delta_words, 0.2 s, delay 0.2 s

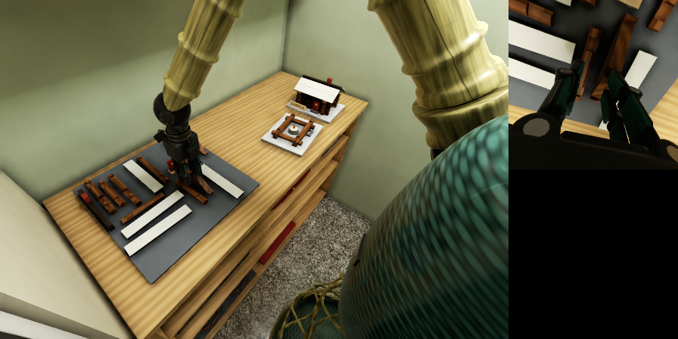R -190 542 493, 0 100 0, 61 0 80, 35. Base. Camera 639, 2 73 69, 100 -3 0

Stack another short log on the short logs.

R left 12 down 10 near 11 tipaway 0 close 7 B500500500
